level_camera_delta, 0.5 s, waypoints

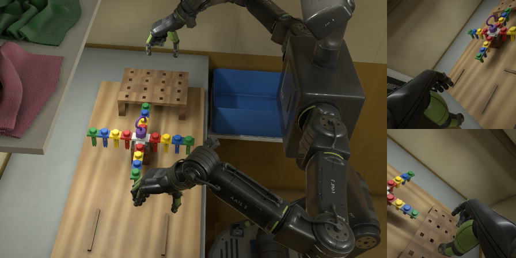R -50 896 1342, -1 100 0, -100 -1 2, 47, tips 15 4 125, 15 89 125, 6 44 74, -10 40 66, -21 39 60. L -27 930 751, 0 100 -2, 89 -1 -46, 66, tips 15 -6 124, 21 -87 125, 4 -87 125, -13 -87 121, -27 -87 110. Base. Camera 1161, 4 67 74, 100 -6 0

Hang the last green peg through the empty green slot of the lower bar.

R500500499500500500501t500500500i500500500m500500500r500500500l500500500 L500500500500500500501t501500501i500500500m500500500r500500500l500497499 B500500500
